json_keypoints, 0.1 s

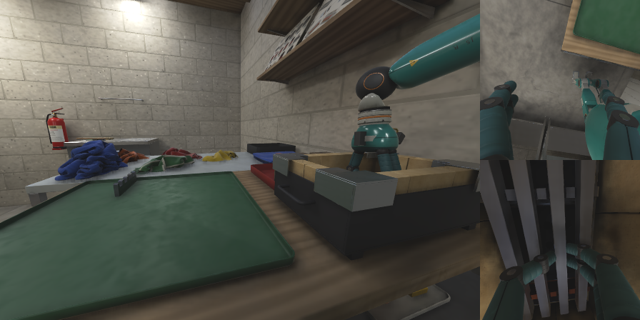R 376 -471 66, -10 3 -99, -97 20 11, 10, tips 0 -13 143, 12 14 146, -12 15 146. L 301 365 303, 0 0 -100, 0 -100 0, 126, tips 0 75 145, 12 -74 147, -12 -74 147. Base. Head -26 12. Camera 187 -40 207, 88 -43 -20, -43 -90 0
{"right": {"points": [388.4, -474.5, 185.7, 390.6, -474.4, 64.8, 361.2, -468.4, 68.0], "thumb": [0.0, -12.9, 143.0], "index": [11.5, 14.3, 145.7], "middle": [-11.5, 14.5, 145.9]}, "left": {"points": [301.0, 364.9, 422.8, 300.7, 291.6, 302.9, 300.5, 437.7, 302.6], "thumb": [0.0, 75.1, 145.4], "index": [11.5, -74.1, 146.5], "middle": [-11.5, -74.1, 146.5]}, "base": [0.0, 0.0, 0.000], "head": [-0.449, 0.201]}

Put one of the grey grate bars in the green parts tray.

{"right": {"points": [388.2, -474.5, 195.7, 385.7, -473.4, 75.3, 366.2, -469.4, 77.4], "thumb": [0.0, 14.8, 126.7], "index": [11.5, -10.9, 133.9], "middle": [-11.5, -11.8, 133.3]}, "left": {"points": [301.2, 364.3, 423.3, 300.9, 291.1, 303.4, 300.6, 437.2, 303.2]}, "head": [-0.447, 0.201]}
